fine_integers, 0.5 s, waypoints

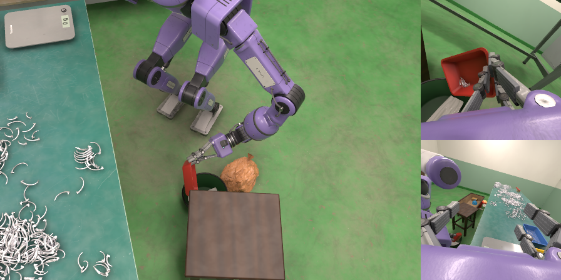R 336 -295 996, 64 77 -7, 77 -64 2, 128. L 386 228 270, 81 -55 -22, -34 -73 59, 6. Camera 1123 620 1771, -49 -21 -85, -48 87 6
33564,-29515,99647,-17610,-8552,-16625,12793,38582,22780,26980,20048,477,13105,552

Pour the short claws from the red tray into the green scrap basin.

33566,-29505,99634,-17611,-8551,-16625,12796,37151,25168,27208,18079,1139,13585,38
